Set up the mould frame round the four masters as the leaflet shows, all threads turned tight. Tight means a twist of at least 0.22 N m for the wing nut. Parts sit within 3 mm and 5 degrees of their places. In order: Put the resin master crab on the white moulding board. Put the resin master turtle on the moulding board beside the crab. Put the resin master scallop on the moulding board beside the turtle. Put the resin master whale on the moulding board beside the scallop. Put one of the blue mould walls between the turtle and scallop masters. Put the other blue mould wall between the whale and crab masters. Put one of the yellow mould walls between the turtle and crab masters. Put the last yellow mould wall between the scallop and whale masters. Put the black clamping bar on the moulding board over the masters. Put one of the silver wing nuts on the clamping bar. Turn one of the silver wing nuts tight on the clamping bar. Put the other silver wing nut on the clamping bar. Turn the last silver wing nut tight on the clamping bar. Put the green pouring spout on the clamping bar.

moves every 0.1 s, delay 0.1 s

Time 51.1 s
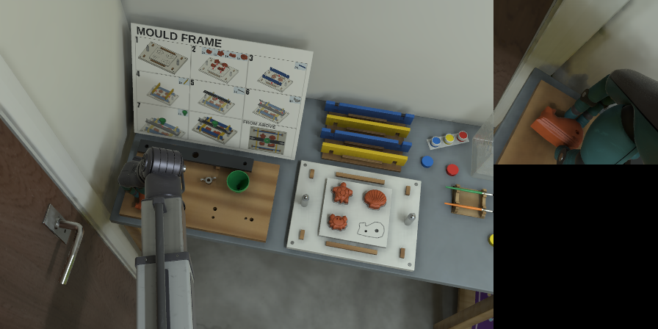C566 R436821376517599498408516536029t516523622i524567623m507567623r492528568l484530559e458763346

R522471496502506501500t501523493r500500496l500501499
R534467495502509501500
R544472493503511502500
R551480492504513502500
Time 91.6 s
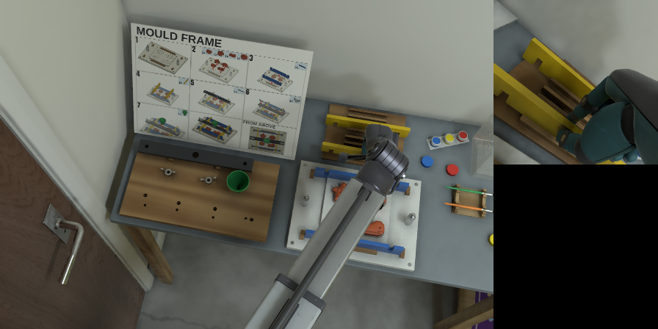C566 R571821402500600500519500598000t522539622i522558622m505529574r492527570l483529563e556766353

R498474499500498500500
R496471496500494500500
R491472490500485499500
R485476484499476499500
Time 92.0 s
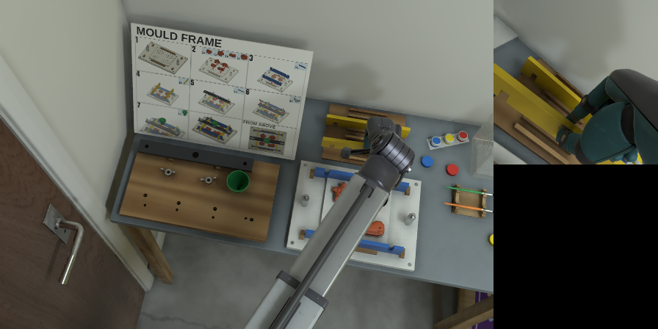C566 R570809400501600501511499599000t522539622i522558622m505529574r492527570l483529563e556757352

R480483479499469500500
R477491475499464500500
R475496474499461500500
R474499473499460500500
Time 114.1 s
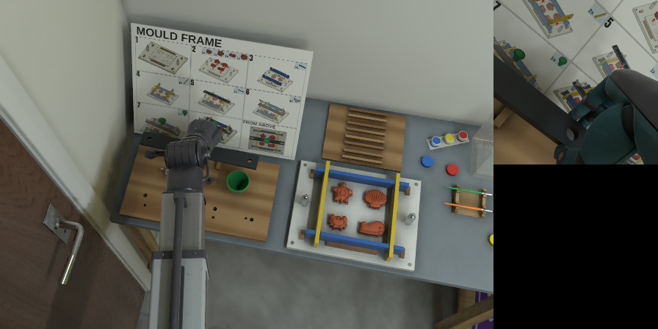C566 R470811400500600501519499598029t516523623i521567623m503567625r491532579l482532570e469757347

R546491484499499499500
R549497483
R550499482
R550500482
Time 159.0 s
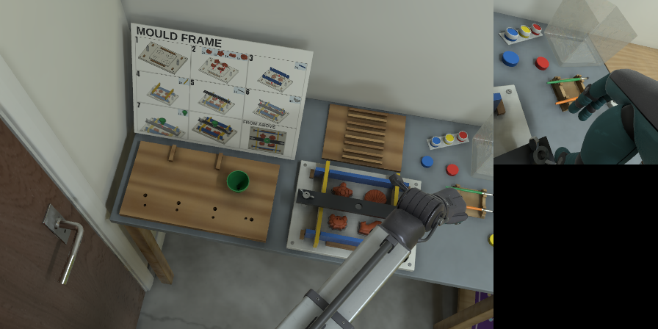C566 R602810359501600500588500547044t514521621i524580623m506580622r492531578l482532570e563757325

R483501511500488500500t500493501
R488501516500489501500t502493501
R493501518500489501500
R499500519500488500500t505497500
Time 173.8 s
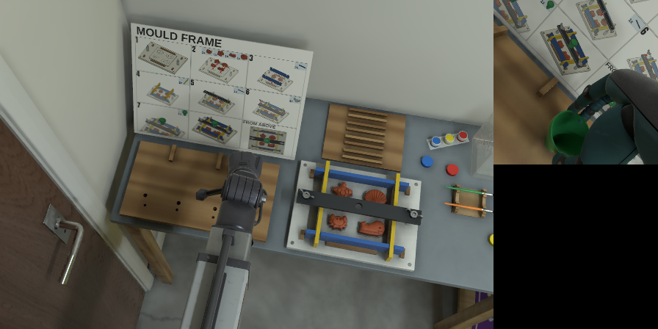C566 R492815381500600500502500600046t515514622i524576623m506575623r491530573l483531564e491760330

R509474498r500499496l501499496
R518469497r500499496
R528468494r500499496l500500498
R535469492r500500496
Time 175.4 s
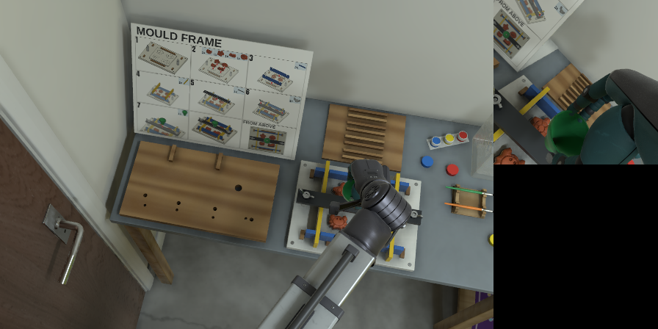C566 R559794366500600500502500600046t515514622i524576623m507576623r492528565l483531556e545742319

R510515498
R503509500
R500504501
R500502501
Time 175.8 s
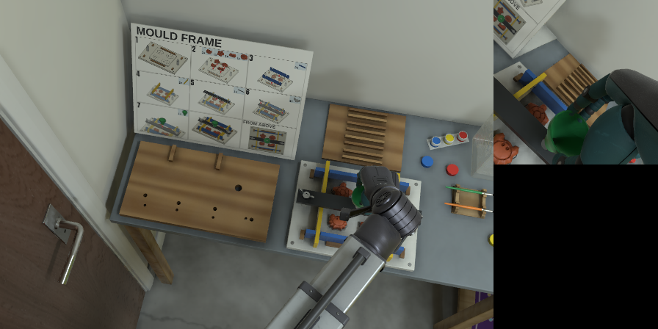C566 R563799365500600500502500600046t515514622i524576623m507576623r492528565l483531556e550747319

hold
hold
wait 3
R499500501
Rt503520496i498488498
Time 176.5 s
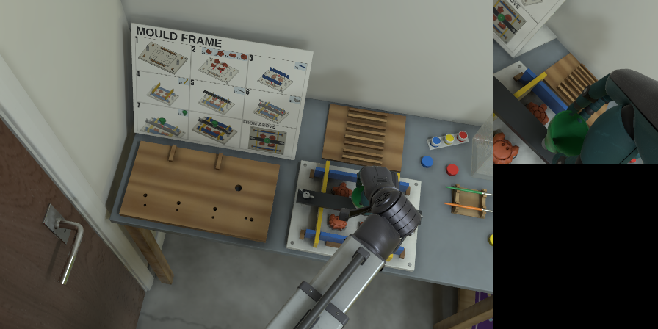C566 R563800365500600500502500600046t515514622i524576623m507576623r492528565l483531556e550747319

hold
hold
R501501501499500502500
R502503502498500503500
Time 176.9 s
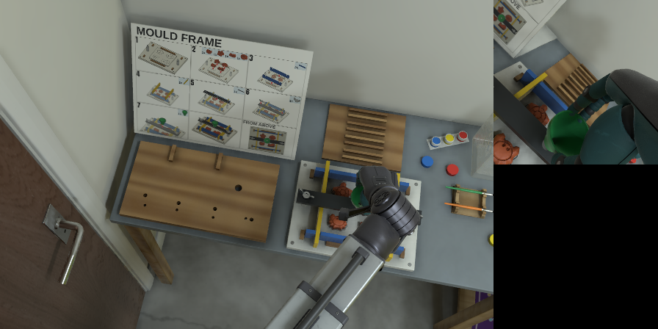C566 R562800365500600499502501600046t516514622i524575623m507575623r492528565l483531556e549747319

R502505502
R501507502499500502500
R501508501
R501508501
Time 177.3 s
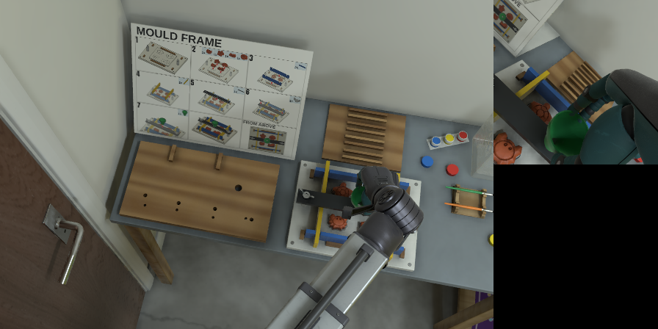C566 R563802366496600497502503600046t516514622i524575623m507575623r492528565l483531556e552749320

R500507501
R500505501t500520496i498489499m499491498
R500503501
hold
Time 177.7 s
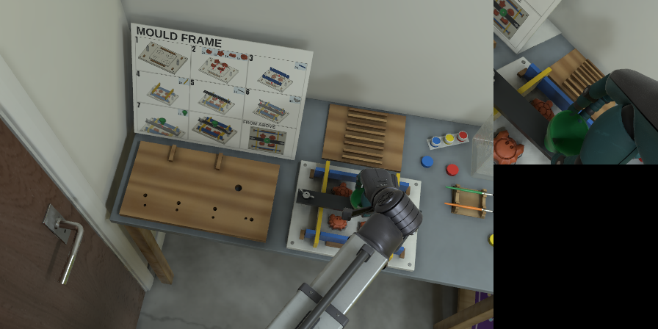C566 R563805366496600497502503600046t516514622i523576623m506575623r492528565l483531556e552751321

hold
Rt501515498i499491499m500493499
Rt500505500i500497500m500498500r500500499
Rt500499500i500501500m500501500r500500499l500500499
Rr499500500l499500500
Ri500501500m500501500r499500500l500500501
Rt500499500i500501500m500501500r500501500l500500501
Rt500497500i500503500m500503500r501500500
Rt500493500i500508500m500508500r500500503l500500502
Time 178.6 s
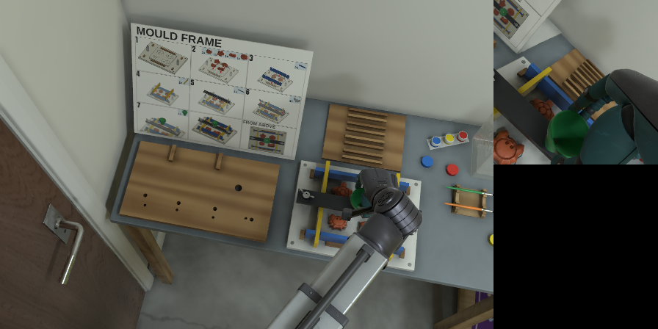C566 R563805366496600497502503600051t515512622i523578623m506578623r492529565l483531556e552751321

Rt500492500i500511500m500510500r500501507l500500508
Ri500509500m500510500r500501506l500501510
Rt500498500l500501506
Rr500501503
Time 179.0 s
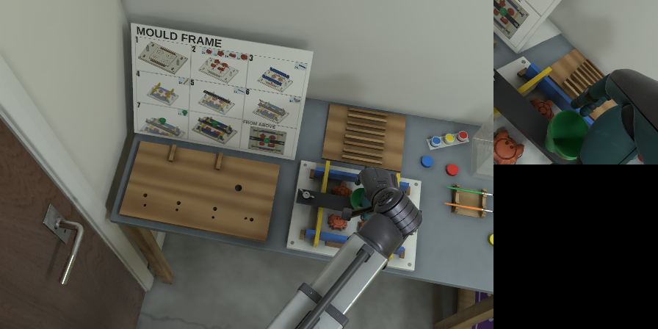C566 R563805366496600497502503600070t515504622i523589623m506589623r492530572l482531564e552752321

Rt500501500r499501503l500501502
R500497500l500501503
R500492500r499501503
R501486500r500501503l500501502
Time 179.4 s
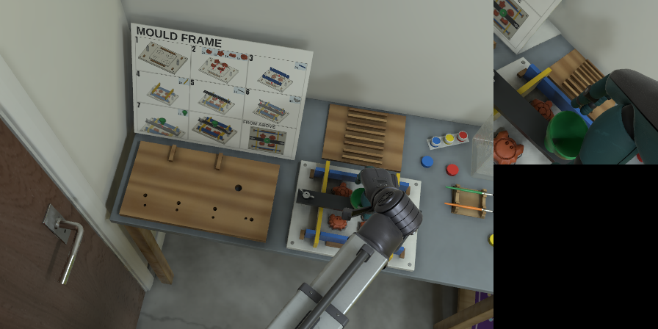C566 R563804366496600497502503600070t515505622i523590623m506590623r491531575l482532566e552751321

R503481499l500501502
R509478496500500499500
R514476493501500499500l500500503
R519474490501500499500
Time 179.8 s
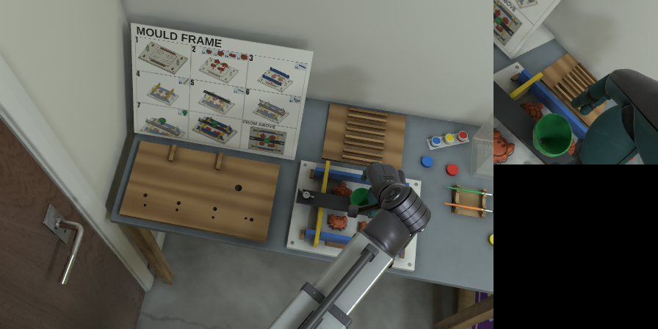C566 R566795364497600498502502600070t515505622i523590623m506590623r491532578l482533569e553745320

R523475488501500499500l500500501
R523475488501500499500l500500501
R522477489500500499500
R516483492500500499500
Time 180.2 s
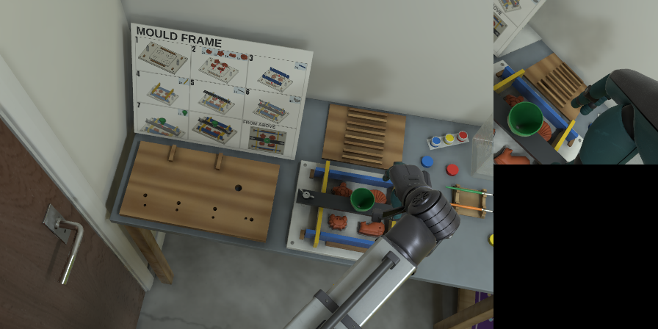C566 R575784359499600500502500600070t515505622i523590623m506590623r491532578l482533570e560735315

R510490495500500499500
R505496498
R502499500
hold
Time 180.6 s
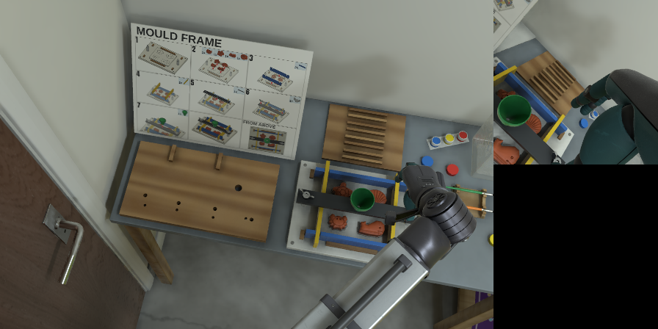C566 R579780357500600500502500600070t515505622i523590623m506590623r491532578l482532570e564731313

hold
hold
hold
hold
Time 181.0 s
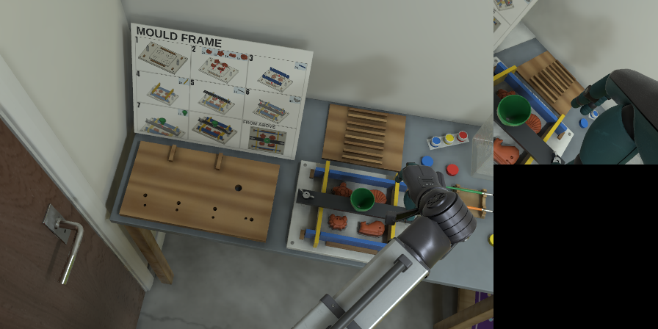C566 R579780357500600500502500600070t515505622i523590623m506590623r491532578l482532570e564731313

hold
hold
hold
hold
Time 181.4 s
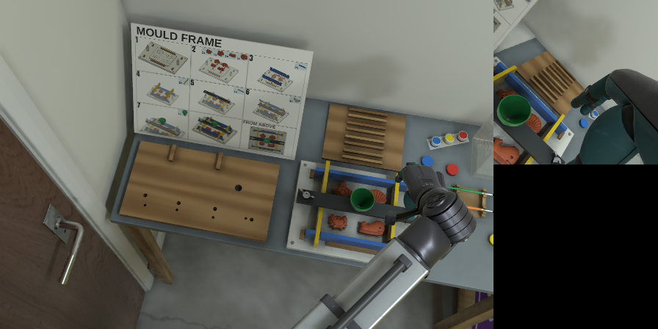C566 R579780357500600500502500600070t515505622i523590623m506590623r491532578l482532570e564731313

done
